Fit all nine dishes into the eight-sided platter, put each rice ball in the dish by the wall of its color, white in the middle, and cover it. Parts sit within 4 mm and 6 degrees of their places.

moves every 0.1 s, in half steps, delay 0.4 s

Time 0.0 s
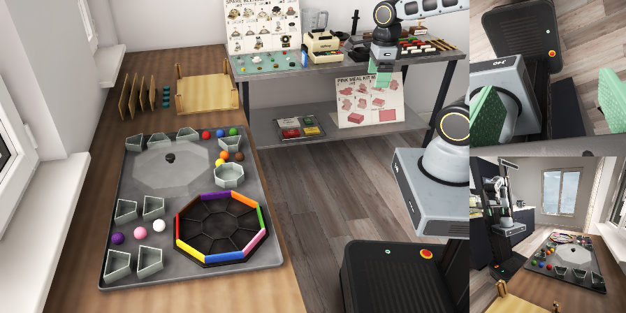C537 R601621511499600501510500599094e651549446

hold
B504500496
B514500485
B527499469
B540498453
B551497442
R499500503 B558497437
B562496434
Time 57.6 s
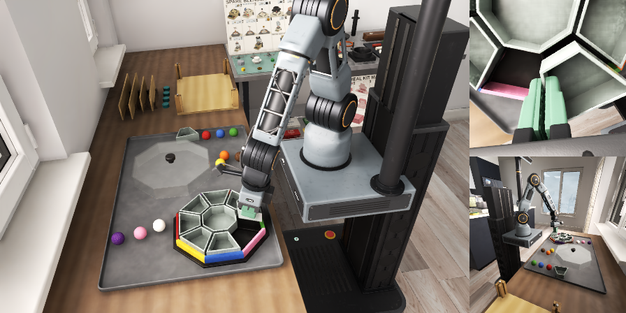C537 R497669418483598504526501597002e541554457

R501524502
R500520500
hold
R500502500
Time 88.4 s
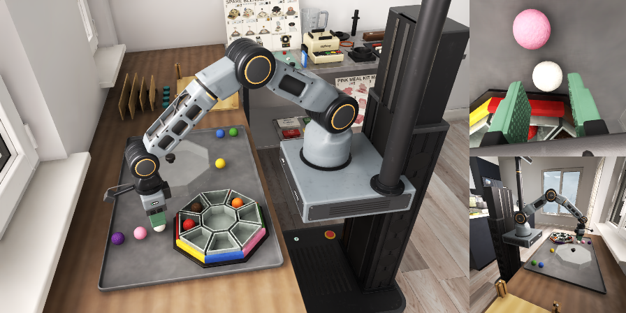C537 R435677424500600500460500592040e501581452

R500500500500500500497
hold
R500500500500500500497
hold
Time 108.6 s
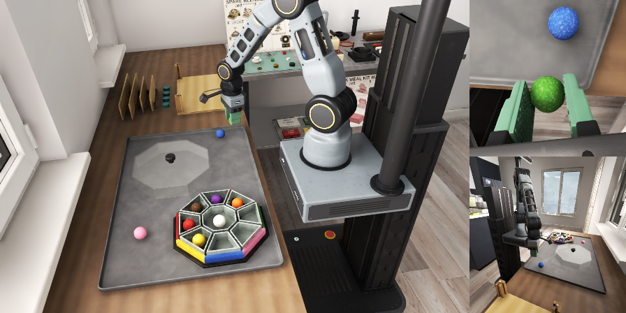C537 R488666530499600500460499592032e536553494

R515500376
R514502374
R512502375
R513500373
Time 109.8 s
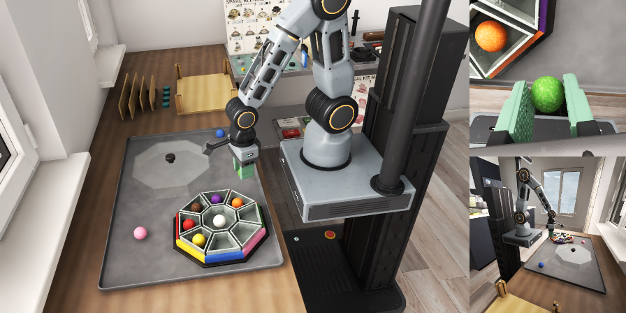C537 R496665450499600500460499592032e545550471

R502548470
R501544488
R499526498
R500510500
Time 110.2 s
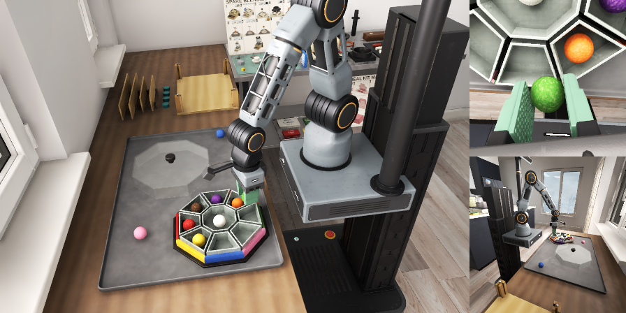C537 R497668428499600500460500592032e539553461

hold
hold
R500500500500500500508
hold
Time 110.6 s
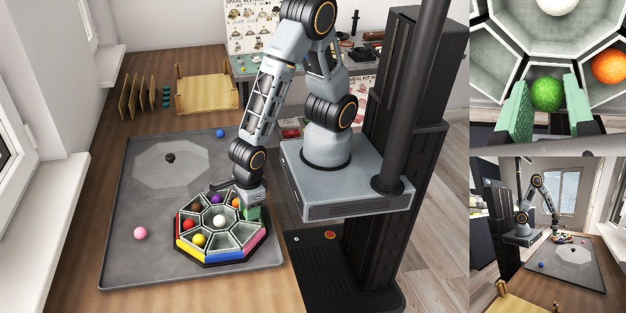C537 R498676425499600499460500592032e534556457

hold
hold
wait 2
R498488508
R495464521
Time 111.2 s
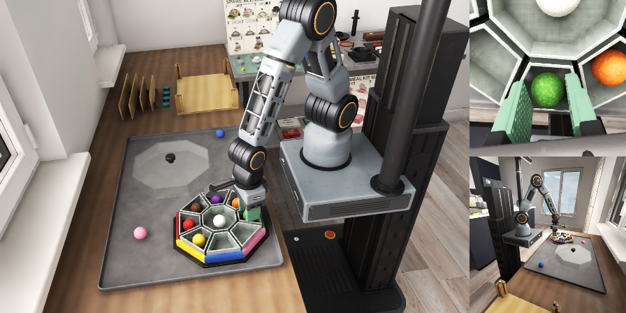C537 R498676425499600499460500592040e535556457

R488456550
R482472585
R477488613
R473496623
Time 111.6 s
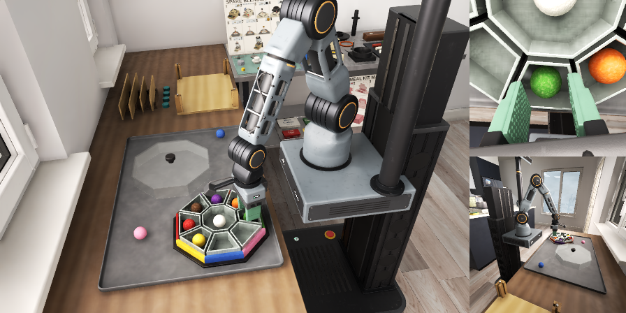C537 R497672427499600499460500592040e537554459

R474500625
R473502623
R473502626
R473500626
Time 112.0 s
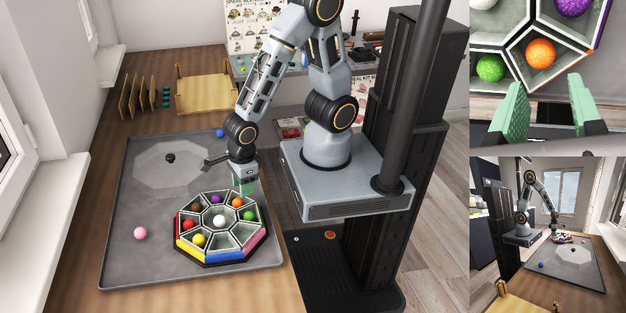C537 R493668449499600499460501592040e541551470

R473500626
R473500626
R471500627
R470502625
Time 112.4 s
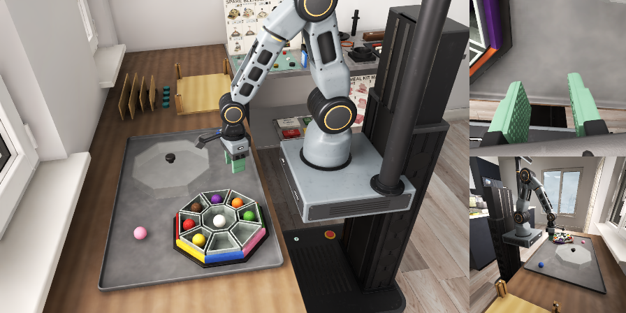C537 R487668476499600499460501592040e539551478

R471502627
R471502627
R473504622
R472510617
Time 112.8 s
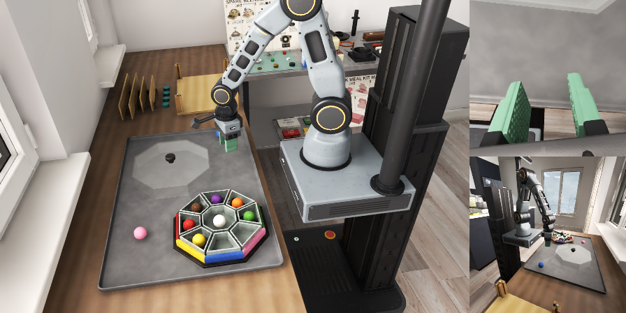C537 R482668503499600499460501592040e534553486

R478520594
R487534559
R494534531
R497518511
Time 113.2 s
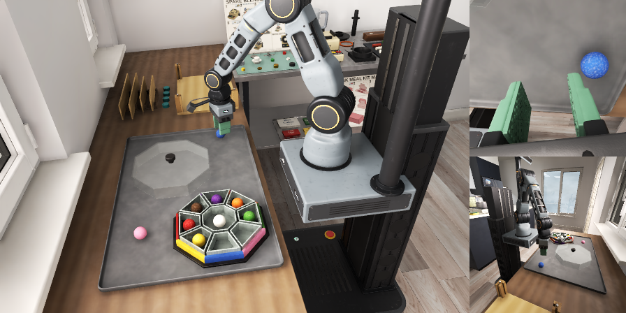C537 R476669529499600499460500592040e527558498

hold
hold
hold
R500516500
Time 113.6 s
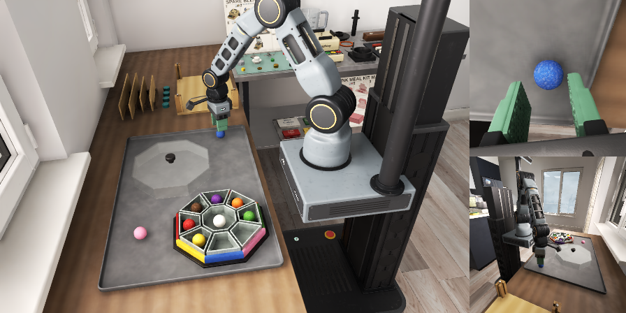C537 R475675537499600500460500592040e522563504

R500530500
R500536500
R500530500500500500497
R500520500500500500496
hold
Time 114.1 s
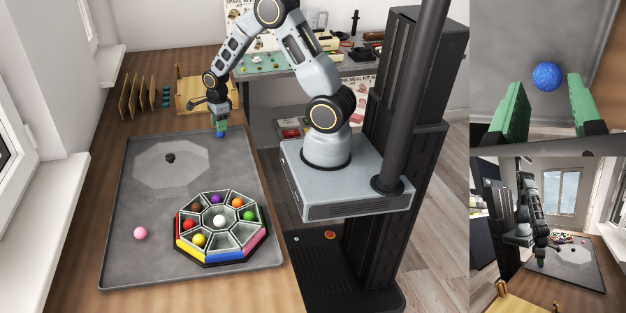C537 R475677537499600500460500592040e521564505

hold
R500498500500500500497
hold
R500500500500500500497
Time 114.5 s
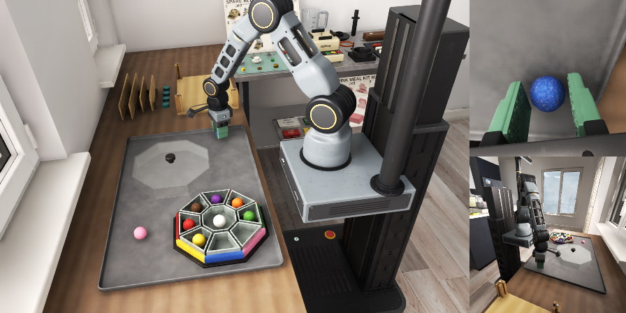C537 R474682537499600500460500592040e518566507

hold
R500496500
R500472500
R502448499
R502434495
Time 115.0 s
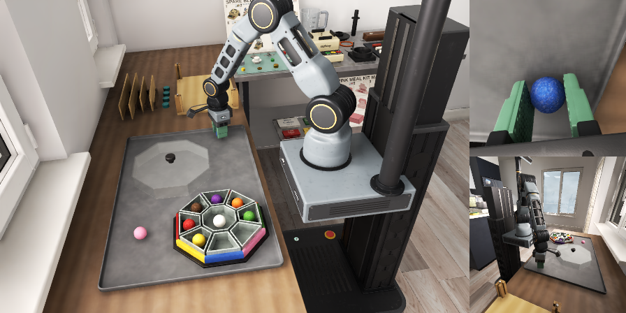C537 R474682537499600500460500592032e518566506

R500432484
R502448449
R505468413
R506486390
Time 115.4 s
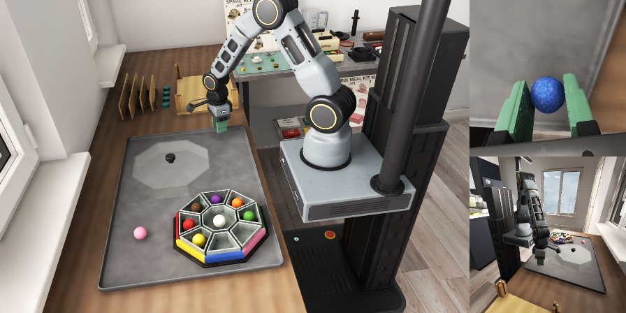C537 R475673537499600500460499592032e523562503

R507498383
R507502378
R505500379
R505500379
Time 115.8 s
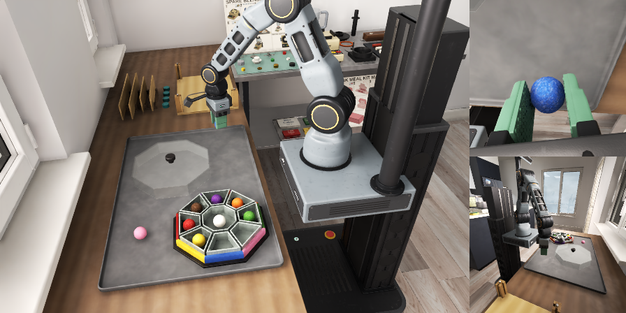C537 R475665521499600500460499592032e530555493

R505502379
R508502375
R507500378
R507500378
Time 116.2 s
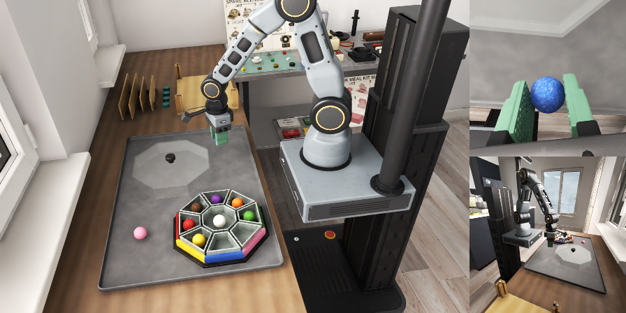C537 R476665495499600500460499592032e534553483

R506500376
R504502377
R505502375
R503500376
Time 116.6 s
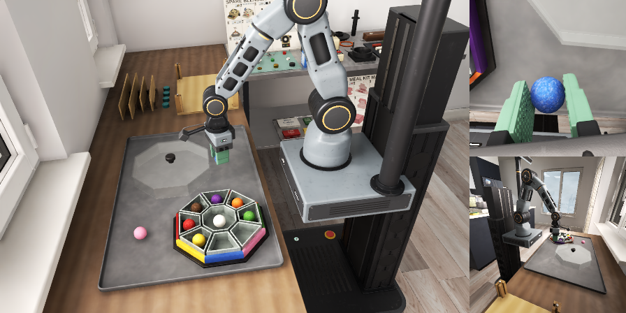C537 R477665468499600500460499592032e535552475

R505500375
R506502376
R505502379
R505504379
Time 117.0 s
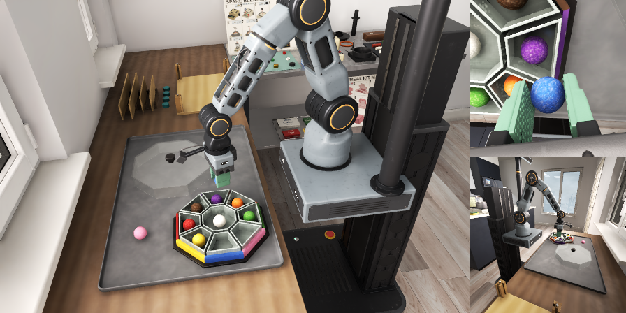C537 R478665442499600500460500592032e533554466

R503510387
R501526413
R501542443
R499546473
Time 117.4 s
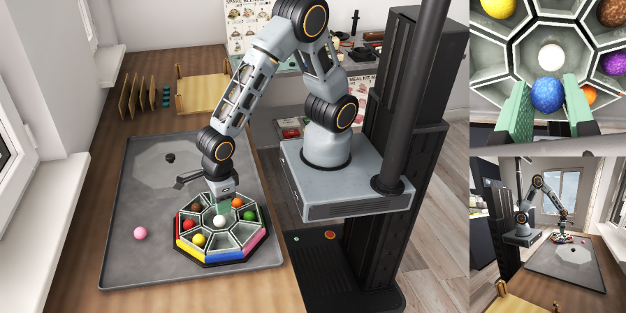C537 R479665416499600500460500592032e530558455

R500542491
R499526498
hold
hold
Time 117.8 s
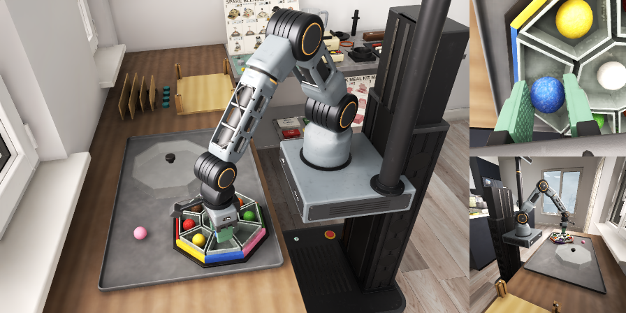C537 R480673403499600500460500592032e525564445

R500500500500500500508
hold
hold
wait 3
R498496501
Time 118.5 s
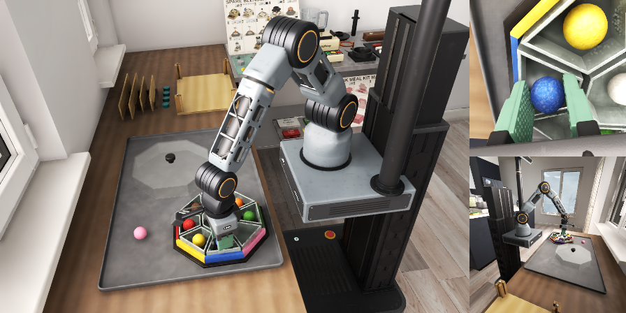C537 R480676403499600499460500592032e524566444

R486476503
R468458508
R434464517
R404480525
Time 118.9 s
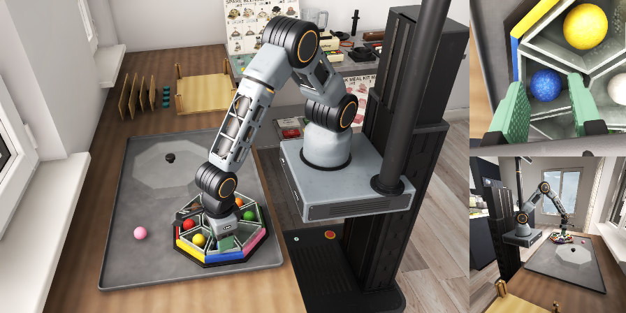C537 R480676403499600499460500592040e524566444

R384494529
R378498532
R378500532
R377502530
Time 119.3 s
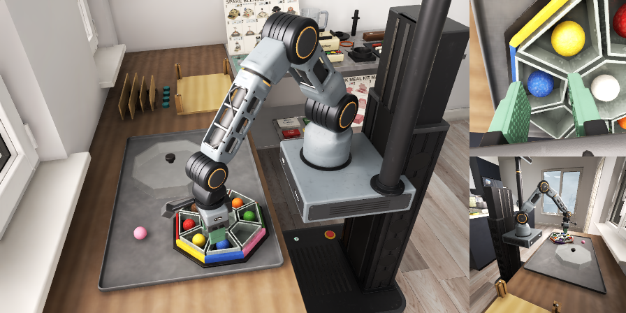C537 R470669405499600499460500592040e520566447

R384506529
R394514528
R426528519
R461536508
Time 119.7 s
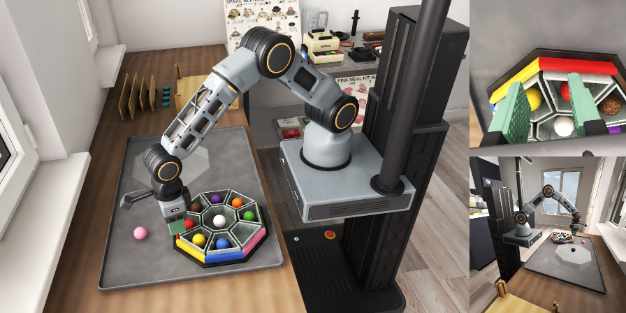C537 R444668412500600499460500592040e506577449

R485526501
hold
hold
R500500500
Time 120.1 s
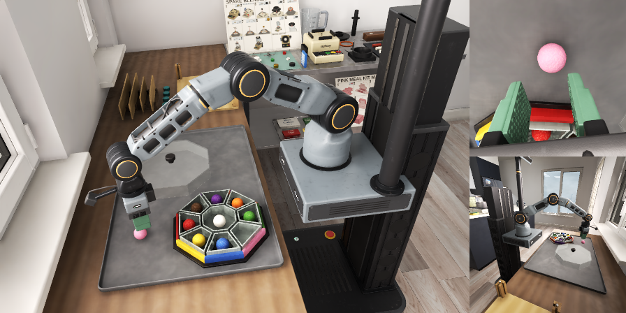C537 R425672418500600499460500592040e496590449

R500504500
R500516500
R500528500
R500534500
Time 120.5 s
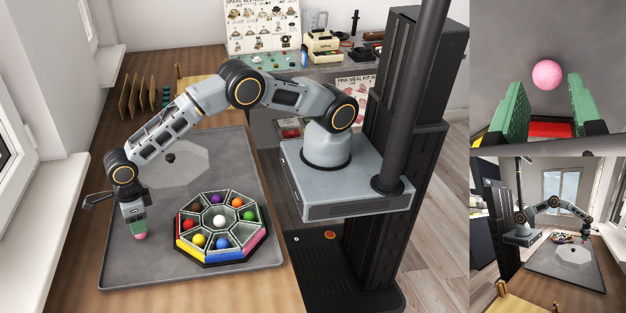C537 R424675418499600499460500592040e496591449

R500530500500500500497
R500518500500500500496
hold
R500500500
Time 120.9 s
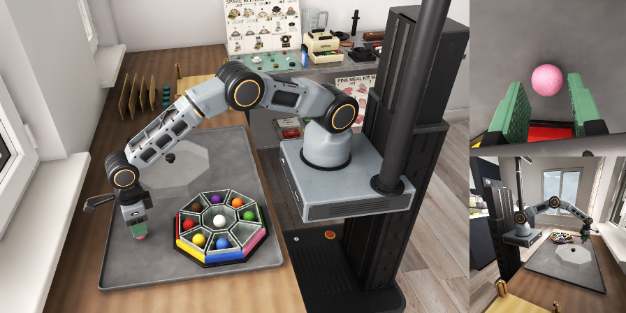C537 R424679418499600500460500592040e495594449

R500500500500500500497
hold
R500500500500500500497
hold
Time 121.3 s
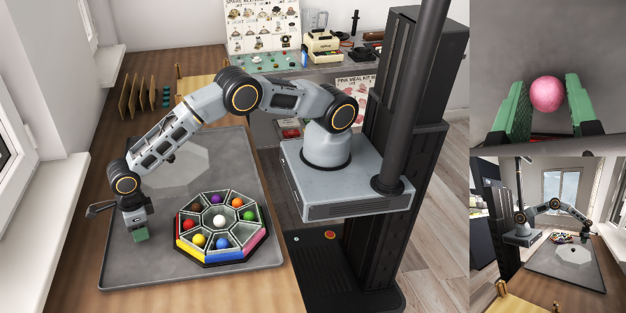C537 R424682418499600500460500592036e494595448

R500496500
R500472500
R500446500
R506432499
R520432498
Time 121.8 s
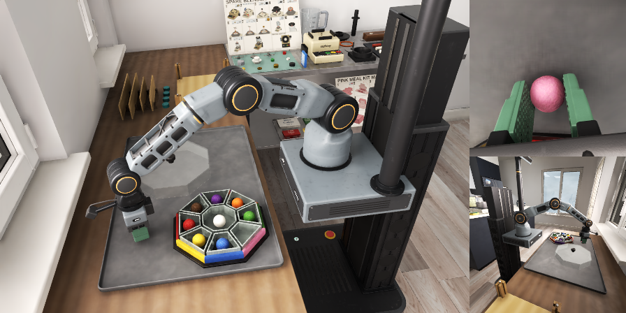C537 R424682418499600500460500592032e494595448

R554448496
R589470493
R611488490
R620496490
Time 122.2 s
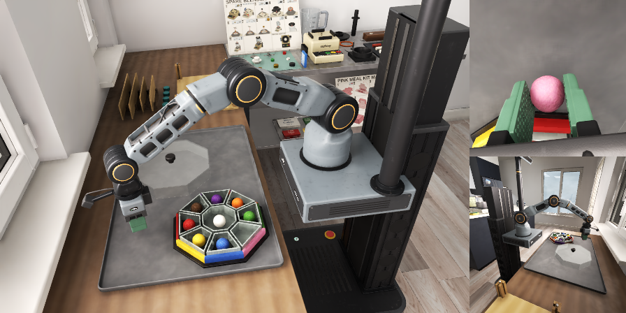C537 R425669417499600499460500592032e498587450

R624500490
R624500490
R624500490
R621500489
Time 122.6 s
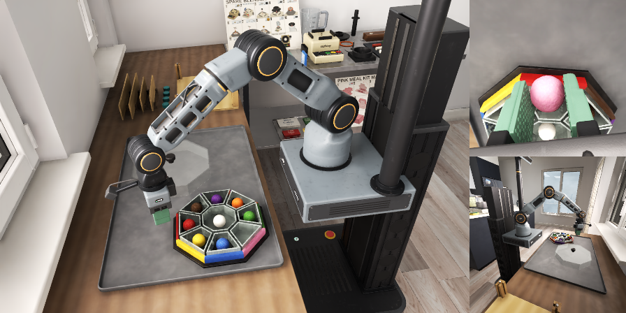C537 R447665415499600499460500592032e512571451

R621504489
R612510489
R587526492
R556540495
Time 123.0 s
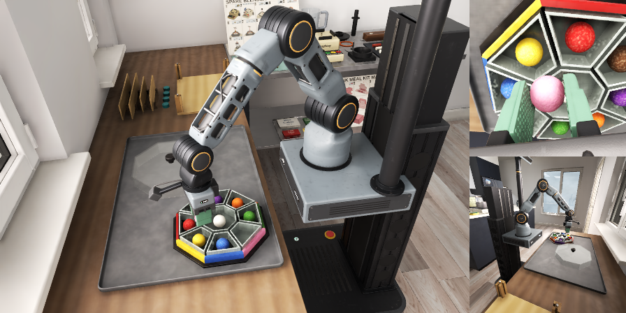C537 R474665412499600499460500592032e526561452

R528546496
R508542498
R500526500
hold
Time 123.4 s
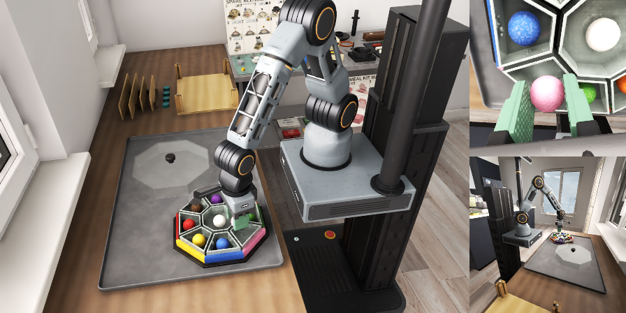C537 R493670411499600500460500592032e534558451

hold
R500502500500500500508
hold
hold
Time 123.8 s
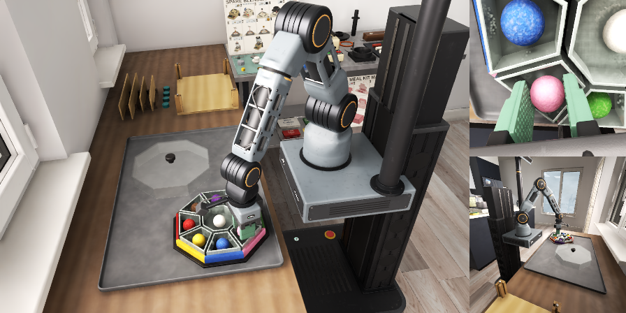C537 R494676410499600499460500592032e531560449

hold
hold
hold
R500488500
R500462500
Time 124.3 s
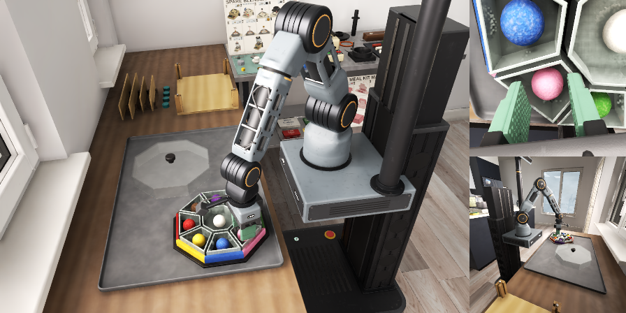C537 R494676410499600499460500592040e531560449

R496442505
R488436516
R470448537
R450468563
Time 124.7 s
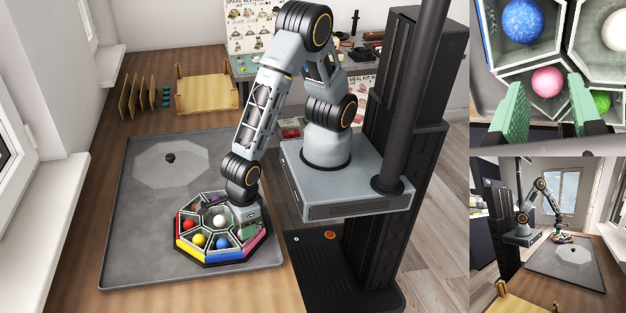C537 R494672410499600499460500592040e533558450

R435488583
R430496593500502500500
R428500594500502500503
R428502594
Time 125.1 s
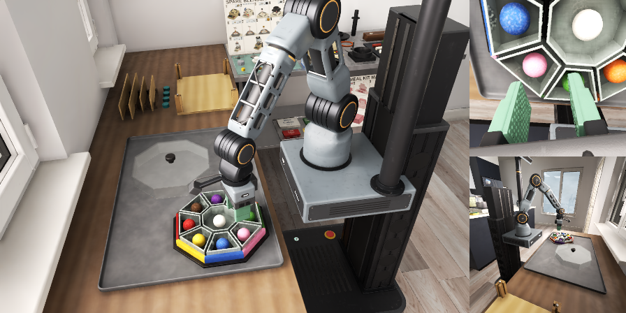C537 R488661418499600499460500592040e536554459

R426500595
R426500595
R424500595
R425502593501502502500
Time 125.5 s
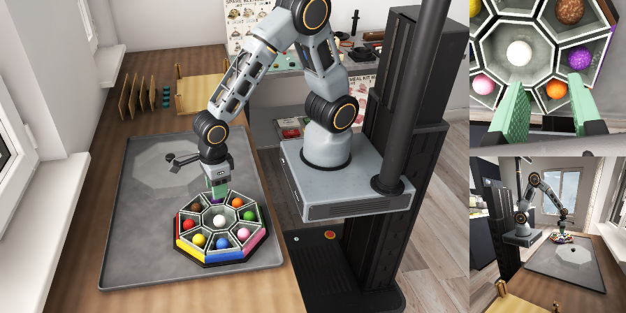C537 R472661438500600499461501592043e531555465

R427502592
R426502595
R427502592503500501503
R430504590
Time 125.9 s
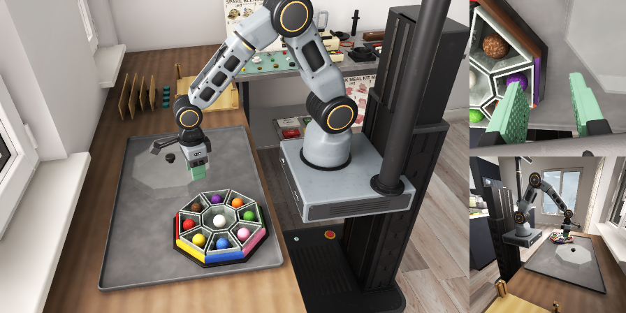C537 R457661459499600499462501592043e523558471

R441512575
R460522551500502500500
R476522527
R490512510
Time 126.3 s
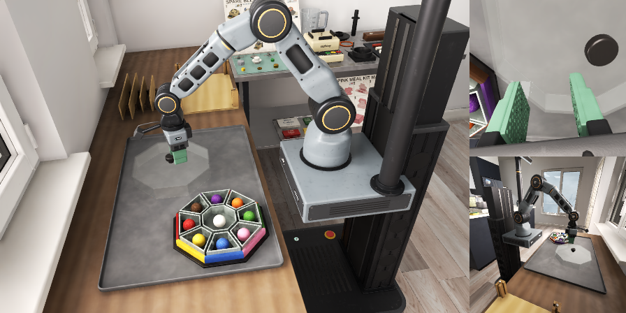C537 R442661479499600499462500592046e513564478

hold
hold
hold
R500516500
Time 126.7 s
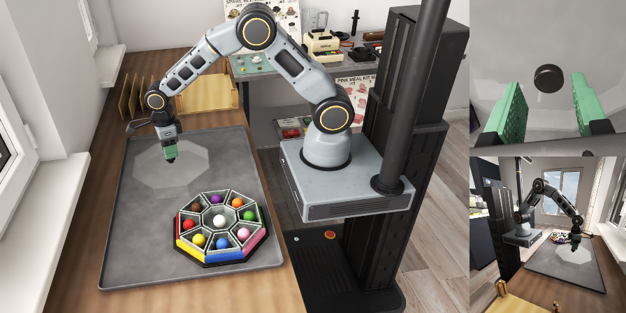C537 R436665486500600499463501593046e507568481

R500530500
R500538500
R499532498500500500460
R500520500500500500460
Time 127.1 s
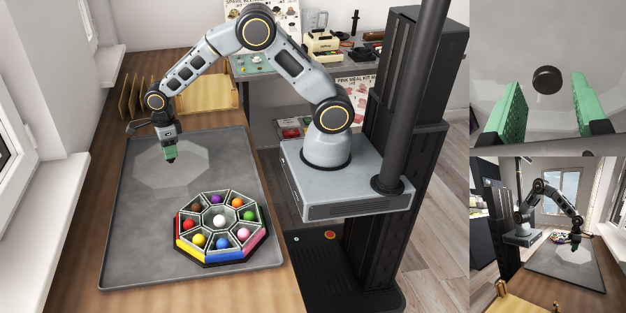C537 R436666486499600500463500593046e507568481

R500506500501500502460
R500500500500500500460
R500500500500500500465
hold
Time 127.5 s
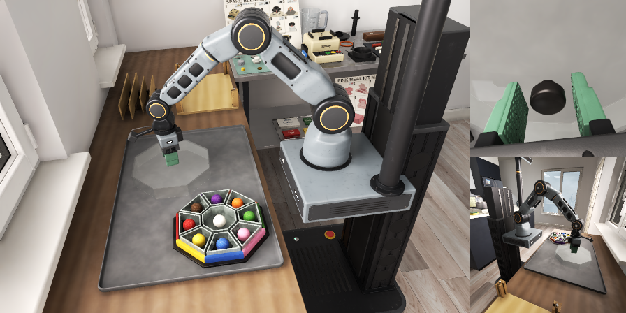C537 R436673486499600500463500593044e504571481

R500496500
R500474500
R500448500
R500430500
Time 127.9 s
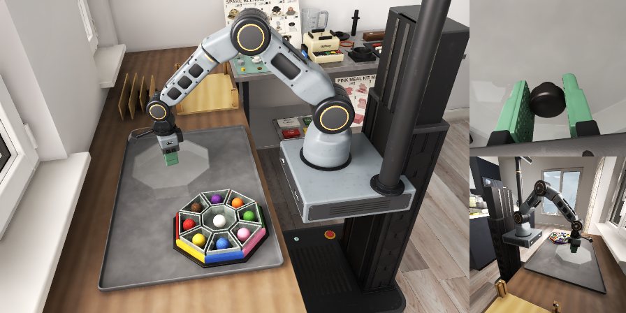C537 R436673486499600500463500593031e504571481

R503426494
R520438469
R538456441
R556476418
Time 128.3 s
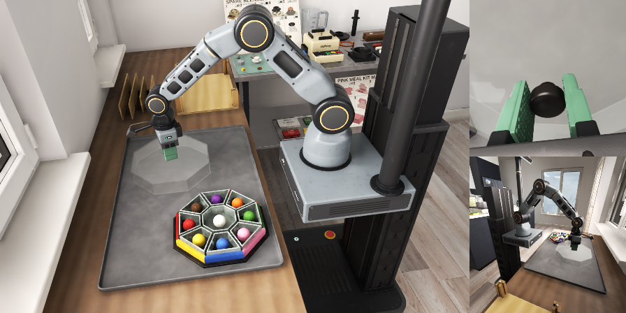C537 R437664486499600500463500593031e508568481

R562490408
R566498403
R566498403
R566498403
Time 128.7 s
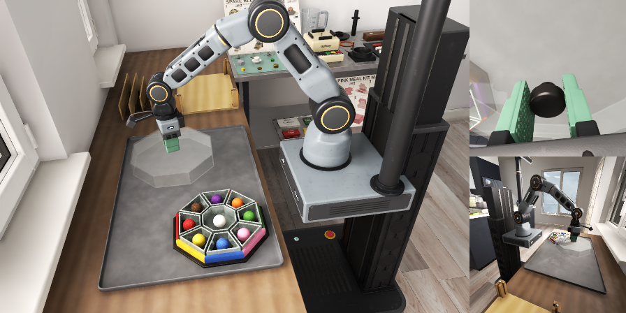C537 R443654475499600500463500593031e517561477

R567498400499498498500
R567498400
R565498401
R562502405
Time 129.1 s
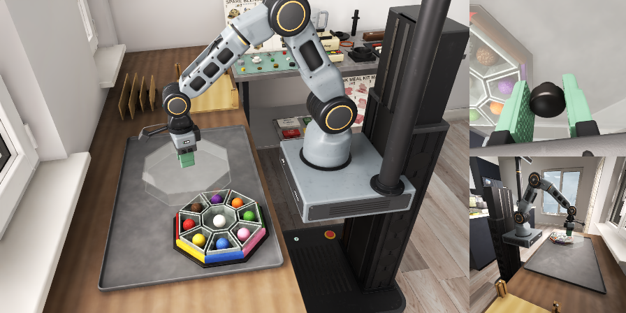C537 R457654454499600500463500593031e526556470

R556510415498498501500
R542522439
R524528464
R509520484
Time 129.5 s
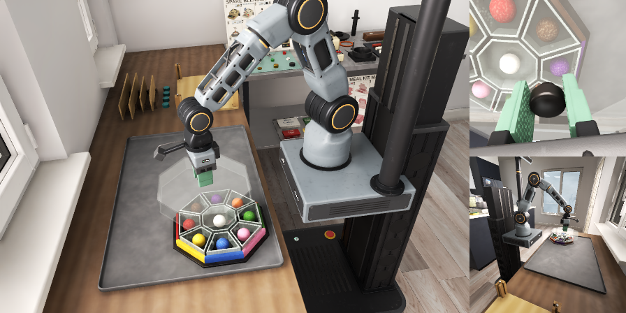C537 R471654433499600500462500593031e532554464

hold
hold
hold
R500518500
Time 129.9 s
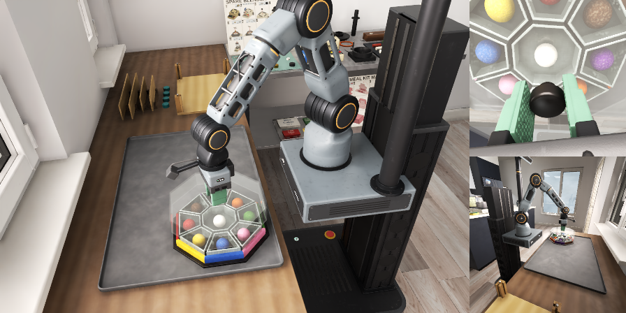C537 R477659423499600499461500592031e532555460

R502538499
R502544499
R500536500
R501528502
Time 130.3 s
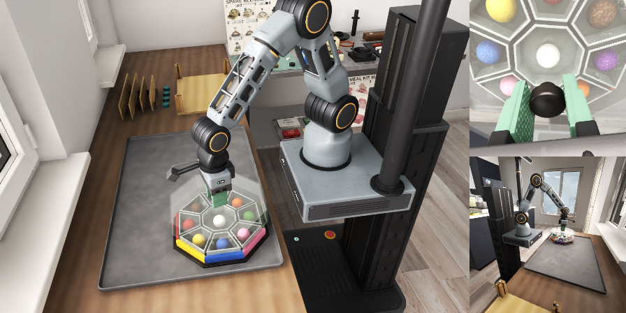C537 R477661423499600499462501592031e532556459

R501520502
R501510502
hold
R500498500
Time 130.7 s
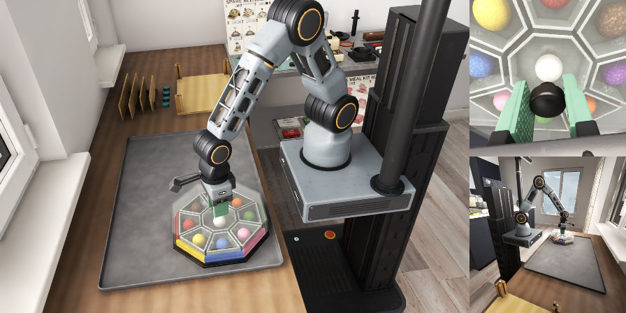C537 R477669423499600499461501592031e528558457

hold
R500500500500500500515
hold
hold
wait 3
